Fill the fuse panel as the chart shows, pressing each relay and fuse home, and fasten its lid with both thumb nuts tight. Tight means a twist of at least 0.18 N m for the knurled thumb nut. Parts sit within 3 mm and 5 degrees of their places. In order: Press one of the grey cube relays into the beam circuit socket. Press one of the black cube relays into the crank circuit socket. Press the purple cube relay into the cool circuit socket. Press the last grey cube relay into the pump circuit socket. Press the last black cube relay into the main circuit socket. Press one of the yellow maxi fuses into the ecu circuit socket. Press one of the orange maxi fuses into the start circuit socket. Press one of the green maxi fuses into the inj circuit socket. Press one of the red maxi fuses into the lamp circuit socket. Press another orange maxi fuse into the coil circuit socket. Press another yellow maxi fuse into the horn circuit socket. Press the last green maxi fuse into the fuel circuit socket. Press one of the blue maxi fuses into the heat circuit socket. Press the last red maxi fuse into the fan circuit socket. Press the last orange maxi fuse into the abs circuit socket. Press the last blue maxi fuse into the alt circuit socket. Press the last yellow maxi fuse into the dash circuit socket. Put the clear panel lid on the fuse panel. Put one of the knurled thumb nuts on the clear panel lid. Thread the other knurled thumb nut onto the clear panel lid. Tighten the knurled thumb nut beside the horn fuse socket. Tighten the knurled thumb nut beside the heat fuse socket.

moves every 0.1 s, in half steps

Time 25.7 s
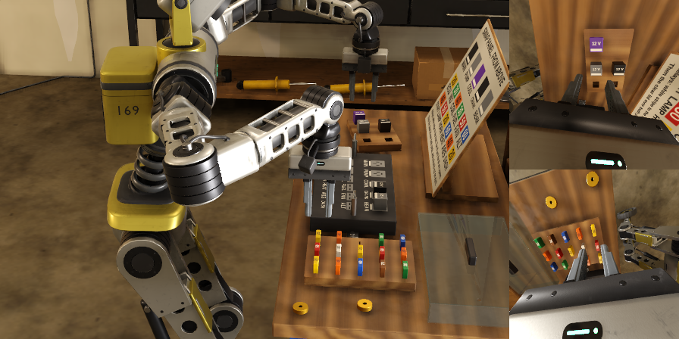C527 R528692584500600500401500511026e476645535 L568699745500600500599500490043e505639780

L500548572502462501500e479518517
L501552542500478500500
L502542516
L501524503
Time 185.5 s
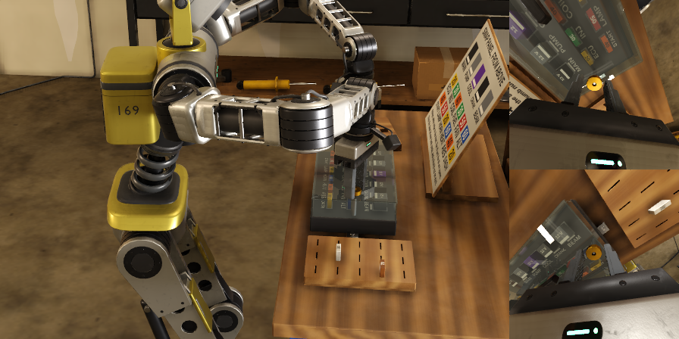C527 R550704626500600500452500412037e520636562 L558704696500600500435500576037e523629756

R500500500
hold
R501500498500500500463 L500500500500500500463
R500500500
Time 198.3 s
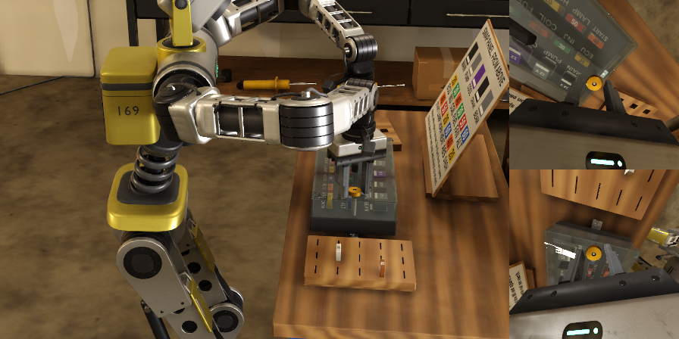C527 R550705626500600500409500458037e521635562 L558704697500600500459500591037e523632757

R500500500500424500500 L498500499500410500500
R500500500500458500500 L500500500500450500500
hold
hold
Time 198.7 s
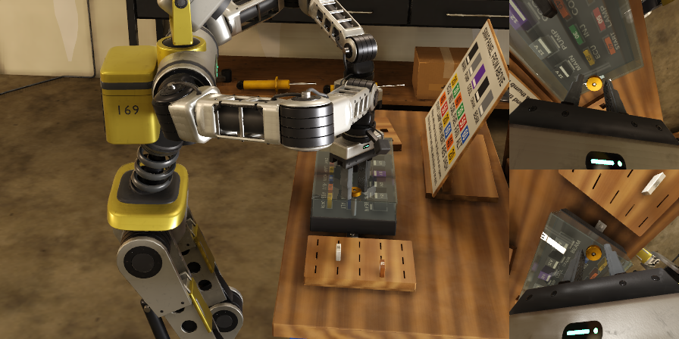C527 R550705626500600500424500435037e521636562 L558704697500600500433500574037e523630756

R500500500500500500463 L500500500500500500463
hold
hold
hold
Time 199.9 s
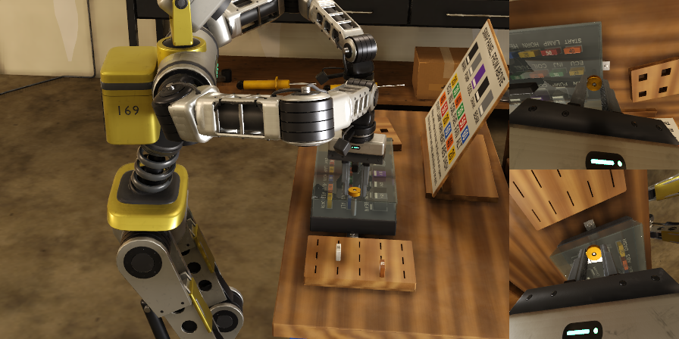C527 R550705626500600500403500525025e521634563 L558704697500600500540500591025e524634758

R498500499500588500500 L500500500500606500500
R498500499500588500500e499490502 L500500500500606500500e500502500
R498500499500590500500 L500500500500606500500
R498500499500590500500 L500500500500606500500
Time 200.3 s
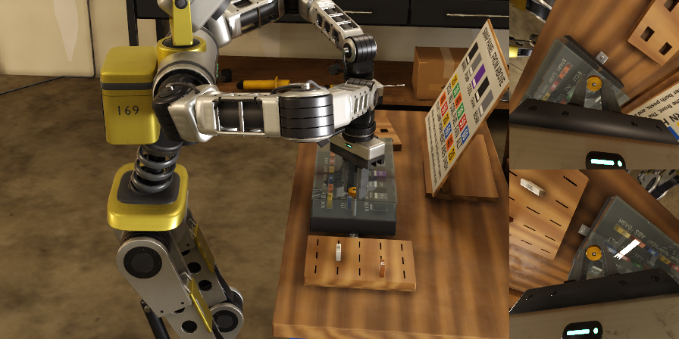C527 R550705626500600500445500584025e520632563 L558704697500600500596500527025e524635758

R498500499500588500500 L500500500500606500500
R498502499500588500500e499492502 L500500500500606500500
R498502499500588500500 L500500500500606500500
R498502499500588500500 L500500500500606500500
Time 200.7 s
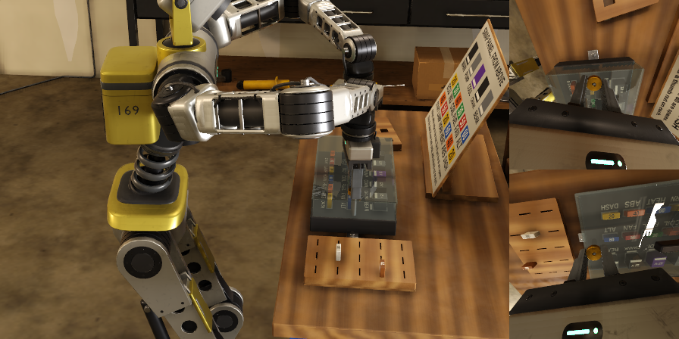C527 R550705626500600499507501600025e520631563 L558704697500600500587500451025e524638759

R498502499501588498500e497490501 L500500500500608500500e501504498
R498502499501588498500 L500500500500608500500
R498502499502588501500 L500500500500606500500
R498502499502588501500 L500500500500606500500
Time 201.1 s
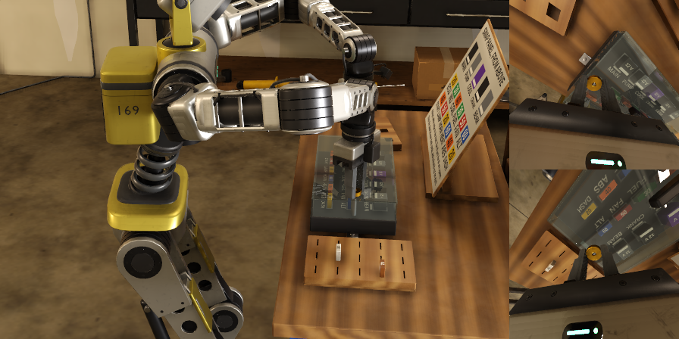C527 R550705626500600500566500575025e520629564 L558704697500600500527500404025e524639759

R498502499502588501500e498490503 L500500500500606500500
R498502499500588500500 L500500500500606500500e501502498
R500502500500590500500 L500500500500606500500
R500502500500590500500 L501500498500606500500
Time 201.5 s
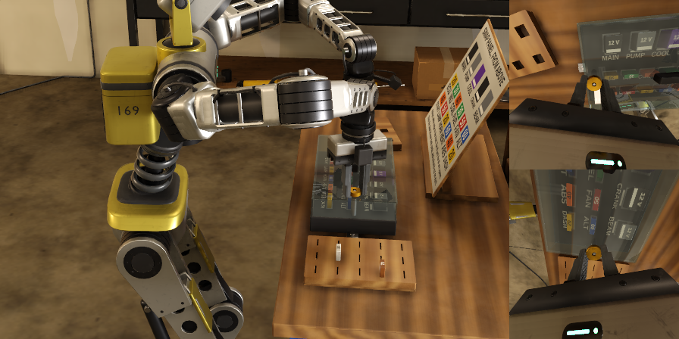C527 R550705626500600500598500519025e520627565 L558705697500600500451500413025e524640759

R500502500500574500500 L501500498500590500500
R500502500500540500500 L501500498500550500500
L500500500500516500500
R500502500500502500500
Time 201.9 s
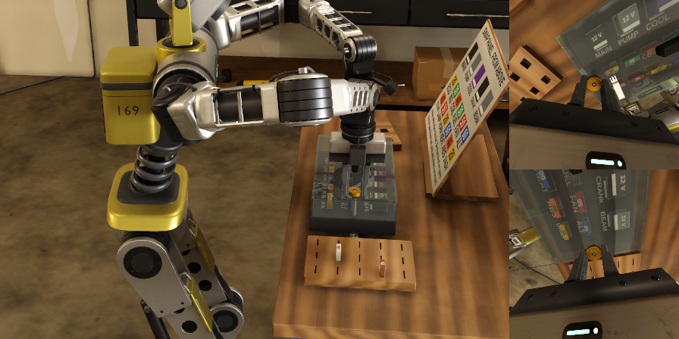C527 R550705626500600500600500492025e520627565 L558705697500600500426500433025e524641760

hold
hold
R500502500500498500512 L501500498500500500512
hold
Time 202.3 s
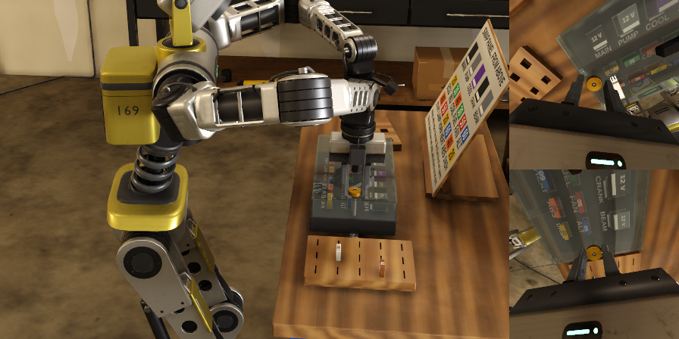C527 R550705626500600500600500492037e520627565 L558705696500600500426500433037e524641760

hold
R500500500500500500500
R500498500500486500500 L500500500500484500500
R500500500500452500500 L500500500500444500500e501488496
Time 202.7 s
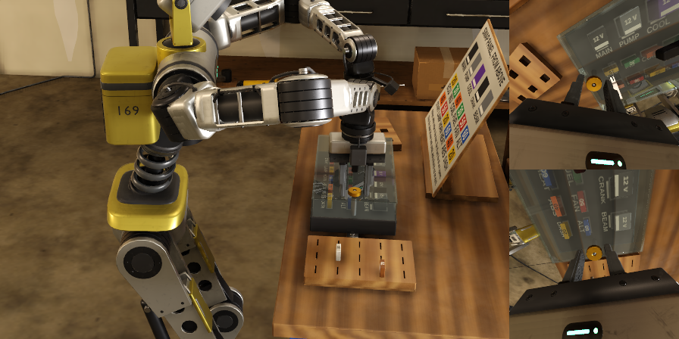C527 R550705626500600500600500501037e520627565 L558705696500600500433500426037e524641759

R500500500500424500500 L500500500500408500500
R500500500500414500500e501508496 L500500500500396500500
R500500500500412500500 L499500502500394500500
R500500500500412500500 L500500500500394500500
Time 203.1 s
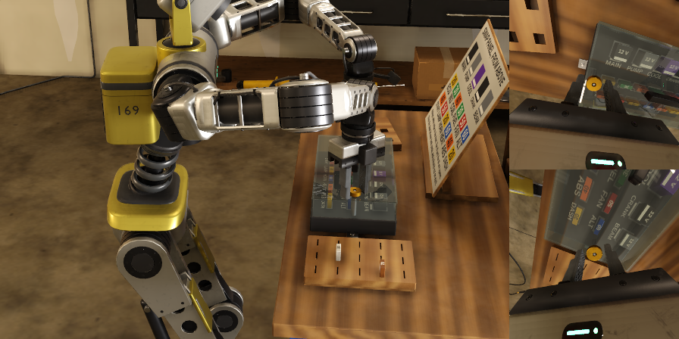C527 R550705626500600500580500560037e520629564 L558705697500600500503500400037e524639759

R500500500500412500500e499504497 L500500500500394500500
R500500500500412500500 L500500500500394500500
R500500500500412500500 L500500500500394500500
R501500498500412500500 L498500499500394500500
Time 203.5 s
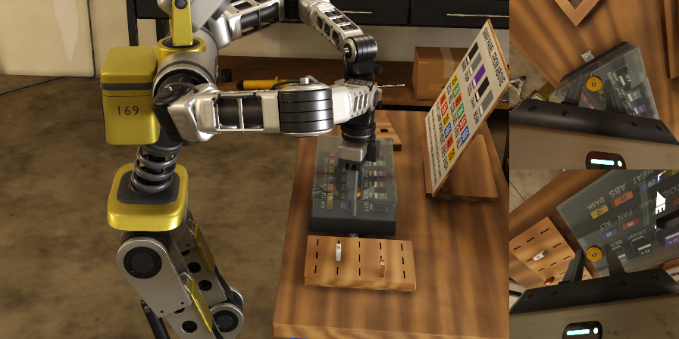C527 R550705626500600500527500596037e520630564 L558705697500600500572500431037e524639759

R501500498500412500500 L500500500500394500500e499488497
R500500500500412500500 L500500500500394500500
R500500500500412500500e500500500 L500500500500394500500
R500500500500412500500 L500502500500394500500
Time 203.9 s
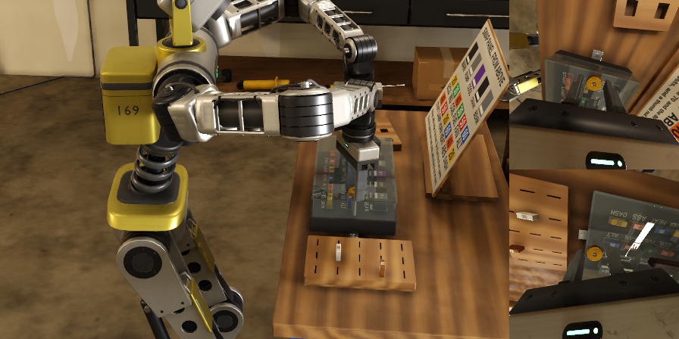C527 R550705626500600500463500593037e520632563 L558705696500600500600500502037e524637758

R500500500500412500500 L500500500500394500500
R500500500501412498500 L500500500500394500500e499490497
R500500500500412500500 L500500500500394500500
R500500500500412500500 L500500500500394500500
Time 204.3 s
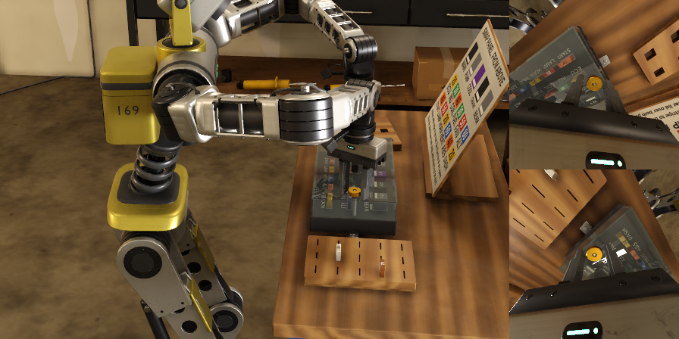C527 R550705626500600500414500551037e520633562 L558705696500600500569500572037e524635758

R502500501500412500500 L500500500500394500500
R500500500500412500500e500502500 L500500500500394500500e498484496
R500500500500412500500 L500500500500394500500
R499500502500410500500 L500500500501394498500
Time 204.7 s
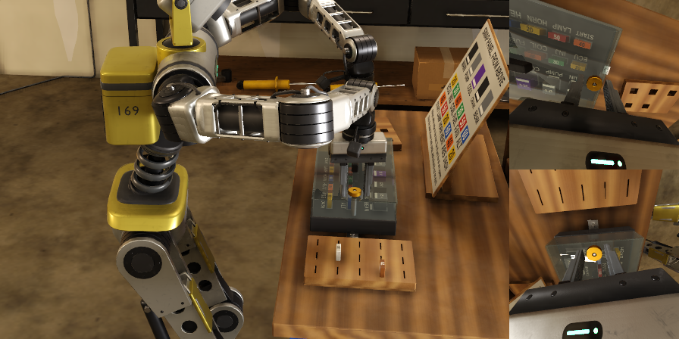C527 R550705626500600500401500488037e520634562 L558705696500600500498500600037e523633757

R500500500500412500500 L500500500502394501500
R500500500500412500500e502504501 L500500500500394500500
R500500500500426500500 L500500500500410500500
R500500500500458500500 L500500500500450500500
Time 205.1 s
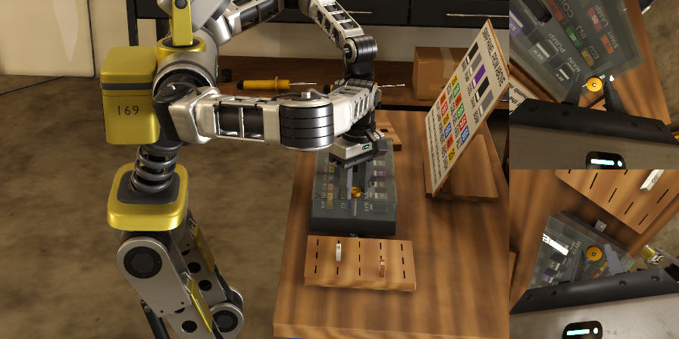C527 R550705626500600500421500439037e521636562 L558705696500600500438500579037e523631757

L500500500500484500500
hold
R500500500500502500463 L500498500500500500463
hold
